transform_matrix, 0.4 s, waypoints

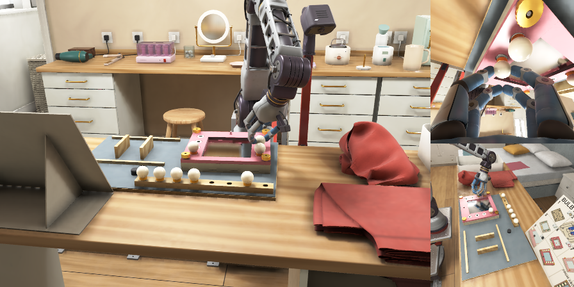R 654 33 893, -46 -33 -83, 57 -82 1, 24, tips 19 -19 147, 18 21 147, -18 7 143, -18 -7 143. Base. Camera 1786 86 1314, -92 -15 -37, -15 99 -2
matrix: 0.679 0.573 -0.458 0.654 0.472 -0.819 -0.326 0.033 -0.563 0.005 -0.827 0.893; gripper: 0.024; thumb: 0.019 -0.019 0.147; index: 0.018 0.021 0.147; middle: -0.018 0.007 0.143; ring: -0.018 -0.007 0.143
base: 0.000 0.000 0.000

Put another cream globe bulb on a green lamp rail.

matrix: 0.679 0.573 -0.458 0.654 0.472 -0.819 -0.326 0.033 -0.563 0.005 -0.827 0.891; gripper: 0.026; thumb: 0.019 -0.020 0.147; index: 0.018 0.022 0.147; middle: -0.018 0.008 0.143; ring: -0.018 -0.008 0.143
